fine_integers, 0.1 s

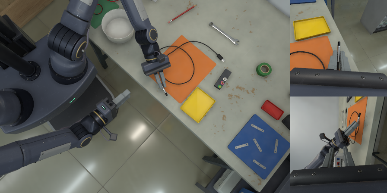R 341 250 952, -7 98 -18, 11 -17 -98, 22. L 383 405 848, 77 -22 -60, -27 -96 0, 7. Camera 512 182 1760, -15 14 -98, 64 77 2
34056,24992,95202,-17446,-1539,-180,2245,38281,40516,84755,26757,-3626,13424,688

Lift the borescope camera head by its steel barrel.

33755,26332,94823,-17542,-481,783,2244,37698,40691,86027,25628,-5536,13282,34
